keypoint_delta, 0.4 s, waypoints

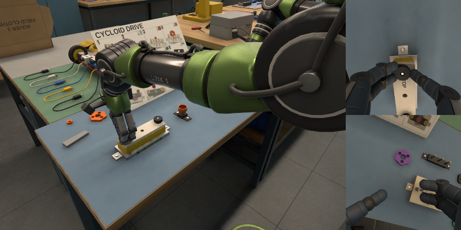R 233 317 768, -29 88 36, 36 -25 90, 49, tips 0 -34 131, 12 33 132, -12 33 132. L -138 385 467, 3 100 -4, -58 5 81, 19, tips 0 19 145, 12 -17 147, -12 -18 146. Base. Camera 449, 0 56 83, 100 0 0

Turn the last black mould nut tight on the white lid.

R500500500499502497502499505t500500500i500501500m500501500 L505500501520499489465500505t500488496i500510497m500505499 B500500500
